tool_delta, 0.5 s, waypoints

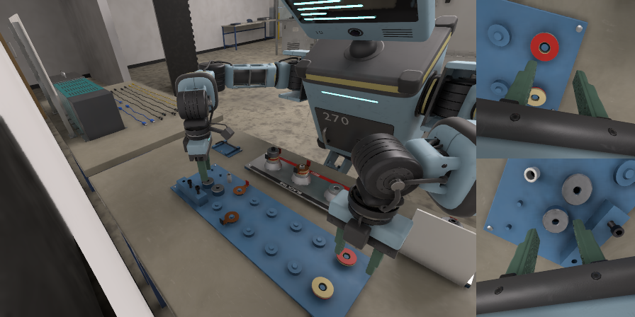R -127 407 574, 0 100 0, -4 0 -100, 45. L 189 408 271, 1 100 0, 68 0 -74, 48. Base. Camera 1347, -4 54 84, 100 7 0

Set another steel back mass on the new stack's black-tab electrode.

R501501536500500500500 L500500500500500500500 B500500500
